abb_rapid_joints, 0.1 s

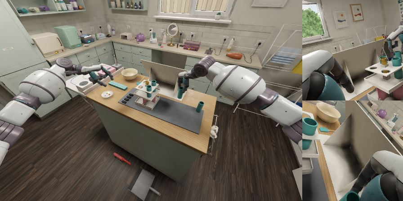R joints 71 48 -60 97 55 -66 27, 776 -219 167, 0 0 -100, 95 30 0, 16, tips 22 31 153, 23 81 155, 9 54 81. L joints 66 47 -43 65 121 -68 -47, 802 310 213, -4 -56 -83, -60 68 -43, 27, tips 21 -25 153, 23 -91 155, 8 -54 93. Torso joints 553. Base. Head 0 43. Camera 132 0 648, 73 0 -68, 0 -100 0
T_ROB_R: MoveAbsJ [71.4,47.8,-59.6,97.2,55.4,-66.3,27.2], vmax, fine, tool0;
T_ROB_R: g_MoveTo 15.9;
T_ROB_R: Set_thumb [21.7,31.3,152.9];
T_ROB_R: Set_index [23.4,81.1,154.6];
T_ROB_R: Set_middle [8.9,54.2,81.0];
T_ROB_L: MoveAbsJ [66.0,46.6,-42.9,64.9,121.0,-68.3,-47.4], vmax, fine, tool0;
T_ROB_L: g_MoveTo 27.2;
T_ROB_L: Set_thumb [21.3,-24.8,153.4];
T_ROB_L: Set_index [22.6,-90.7,155.3];
T_ROB_L: Set_middle [8.2,-54.0,92.5];
Set_torso [552.8];
Set_base [0.0,0.0,0.0];
Set_head [0.1,43.0];

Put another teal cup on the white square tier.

T_ROB_R: MoveAbsJ [76.2,46.7,-59.4,96.9,59.0,-70.6,26.3], vmax, fine, tool0;
T_ROB_R: g_MoveTo 1.4;
T_ROB_R: Set_thumb [22.6,42.7,150.3];
T_ROB_R: Set_index [25.0,70.1,151.7];
T_ROB_R: Set_middle [8.9,54.2,79.8];
T_ROB_L: MoveAbsJ [66.0,46.5,-42.9,64.7,121.0,-68.4,-47.6], vmax, fine, tool0;
T_ROB_L: Set_thumb [21.4,-24.7,153.4];
T_ROB_L: Set_index [22.5,-90.7,155.3];
T_ROB_L: Set_middle [8.1,-54.2,91.9];
Set_base [0.1,0.0,0.0];
